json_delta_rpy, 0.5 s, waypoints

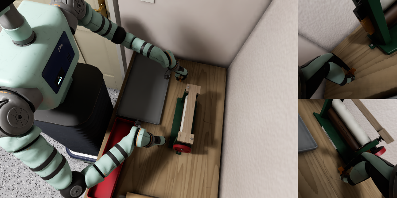R 473 -113 820, -1 0 -100, 97 22 -1, 5, tips 13 27 104, 13 51 105, 6 38 53. L 536 282 816, 0 0 -100, -97 -23 0, 5, tips 13 -28 104, 13 -53 105, 6 -38 54. Base. Camera 454 -355 1795, -7 44 -90, 98 19 2

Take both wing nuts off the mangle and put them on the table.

{"right": {"position": {"x": -0.1, "y": -0.4, "z": -17.3}, "rotation": {"roll": -0.2, "pitch": -0.4, "yaw": 0.0}, "grip": 0.00, "thumb": {"thumb_x": 0.9, "thumb_y": 11.5, "thumb_z": -3.7}, "index": {"index_x": 1.9, "index_y": -10.3, "index_z": -3.6}, "middle": {"middle_x": 0.0, "middle_y": -0.5, "middle_z": 0.7}}, "left": {"position": {"x": 0.0, "y": -0.8, "z": -14.6}, "rotation": {"roll": -0.3, "pitch": -0.4, "yaw": -0.5}, "grip": 0.00, "thumb": {"thumb_x": -0.1, "thumb_y": -4.7, "thumb_z": -1.0}, "index": {"index_x": 0.7, "index_y": 5.1, "index_z": -0.7}, "middle": {"middle_x": 0.0, "middle_y": 0.0, "middle_z": -0.6}}, "base": {"forward": 0.1, "left": 0.0, "turn_left": 0.0}}
